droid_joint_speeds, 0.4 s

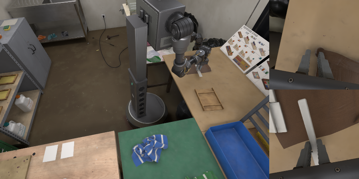R joints 8 -2 -14 95 -7 -104 -47, 450 -165 894, -1 -4 -100, 93 -37 1, 15. L joints 34 -8 -23 47 -3 -62 16, 649 65 862, 34 -6 -94, -19 -98 0, 19. Torso joints 945. Base. Camera -466 -911 1864, 21 60 -77, 93 -37 -4

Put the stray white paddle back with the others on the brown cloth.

[0.03, -0.01, -0.25, -0.03, 0.05, 0.02, 0.28, 0.90, -0.01, 0.01, 0.00, 0.06, 0.00, -0.05, 0.00, 0.78, 0.000, 0.000, 0.000, 0.000]
